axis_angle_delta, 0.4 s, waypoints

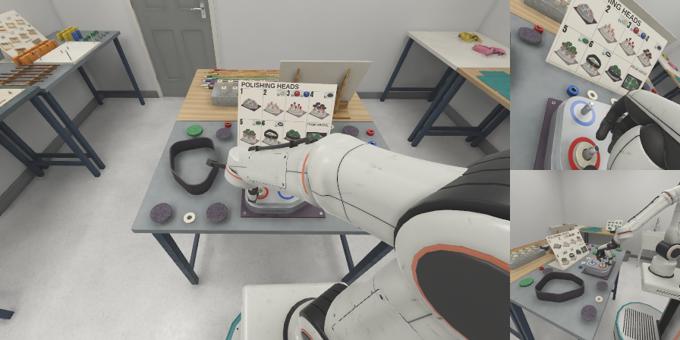R 479 122 92, 0 0 -100, 88 -48 0, 26, tips 24 33 154, 24 100 156, 9 62 99, -14 58 87, -31 56 79. Base. Camera 19 155 713, 66 -2 -75, -3 -100 0

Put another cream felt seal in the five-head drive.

position: -1.9 7.3 0.2; rotation: -0.02 0.03 1.00 9.9; gripper: 2.7; thumb: -0.1 -0.1 0.0; index: 0.0 0.0 0.0; middle: -0.1 0.0 0.6; ring: 0.0 0.1 0.4; little: 0.1 0.0 0.5
base: 0.0 0.0 0.0
